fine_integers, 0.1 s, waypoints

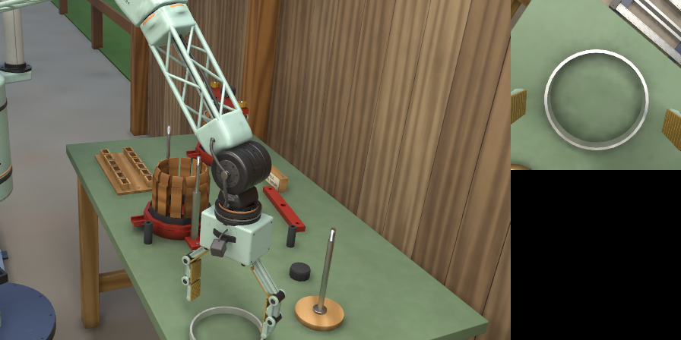R 982 97 52, 1 0 -100, -99 -13 -1, 176. Base. Camera 1622 -680 832, -57 72 -40, 76 65 9
98237,9667,5218,-23547,20724,-61,17559,0,0,0

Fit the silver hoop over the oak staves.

98240,9667,2184,-23498,20721,-113,17557,-3,0,1
